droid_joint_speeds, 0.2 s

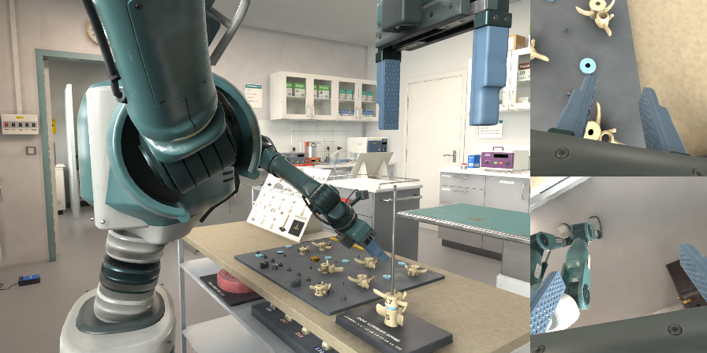R joints 29 121 2 118 -49 104 -155, 257 -384 1255, 0 0 -100, 0 -100 0, 110. L joints 85 33 -110 106 -149 63 92, 553 108 942, 70 -5 -71, -6 -100 0, 42. Torso joints 453. Base. Camera -1 -672 1233, 31 95 -10, 95 -31 -1

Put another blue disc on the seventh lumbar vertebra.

[0.00, 0.00, 0.00, -0.01, 0.00, 0.00, 0.00, 0.00, -0.09, -0.15, -0.01, -0.68, 0.06, -0.16, 0.04, 0.62, -0.002, 0.000, 0.000, 0.00]
